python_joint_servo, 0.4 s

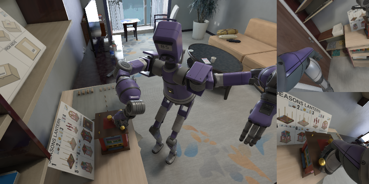R joints 136 -1 -109 66 96 -110 144, 545 -9 209, -1 5 -100, 12 -99 -5, 20, tips 8 28 124, 24 63 125, 7 63 125, -10 42 56. L joints 92 121 -37 106 115 -78 -4, 300 500 368, 0 0 -100, -100 0 0, 96, tips 15 12 123, 21 -106 124, 4 -106 125, -13 -107 122. Torso joints 423. Base. Camera 860 422 893, -57 -53 -63, -66 75 -4
right.servo_j([2.373, -0.023, -1.898, 1.156, 1.676, -1.914, 2.508])
right.gripper.move(0.020)
right.move_thumb(0.008, 0.028, 0.124)
right.move_index(0.024, 0.063, 0.125)
right.move_middle(0.007, 0.063, 0.125)
right.move_ring(-0.010, 0.042, 0.056)
left.servo_j([1.608, 2.115, -0.651, 1.846, 2.011, -1.368, -0.073])
left.gripper.move(0.096)
left.move_thumb(0.015, 0.012, 0.123)
left.move_index(0.021, -0.106, 0.124)
left.move_middle(0.004, -0.106, 0.125)
left.move_ring(-0.013, -0.107, 0.122)
torso.move(0.423)
base.move(0.000, 0.000, 0.000)

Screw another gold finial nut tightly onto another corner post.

right.servo_j([2.372, -0.025, -1.898, 1.153, 1.675, -1.914, 2.508])
right.gripper.move(0.032)
right.move_thumb(0.013, 0.022, 0.124)
right.move_index(0.024, 0.069, 0.125)
right.move_middle(0.007, 0.070, 0.125)
right.move_ring(-0.010, 0.040, 0.062)
